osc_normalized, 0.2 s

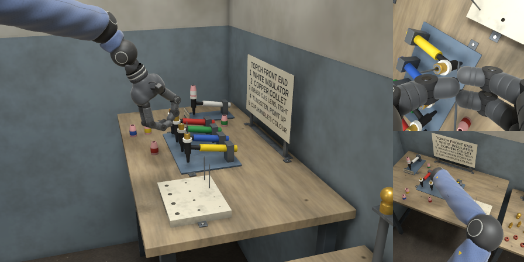R 997 -56 181, 46 3 -88, -82 -37 -44, 0, tips 0 -10 158, 15 8 159, -15 8 160. Base. Camera 796 -1180 611, 23 90 -37, 97 -26 -2

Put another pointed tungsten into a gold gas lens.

[0.027, 0.074, 0.080, -0.114, -0.228, 0.210, 1.00, 0.000, 0.000, 0.000, 0.000, 0.000, 0.000, 0.000, 0.000, 0.000, 0.000, 0.000, 0.000]
